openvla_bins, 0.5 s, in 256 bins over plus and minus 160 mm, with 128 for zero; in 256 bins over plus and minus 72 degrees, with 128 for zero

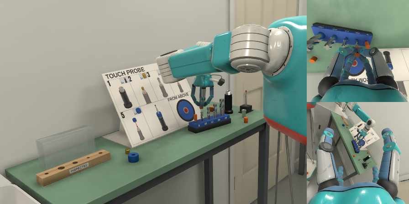R 684 -198 1303, -97 23 0, -3 -12 99, 126, tips 0 -73 123, 72 0 123, 0 72 123, -72 0 123. L 196 6 1419, -2 96 29, -3 29 -96, 8, tips 0 9 122, 10 0 122, 0 -13 124, -11 0 122. Base. Camera 493, -6 -96 -26

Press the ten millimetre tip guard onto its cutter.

128 128 128 128 128 128 255 128 128 128 128 128 128 128 128 128 128 128 128 129 135 128 135 129 124 0 128 128 128 128 128 128 128 128 128 128 128 128 128 128 128
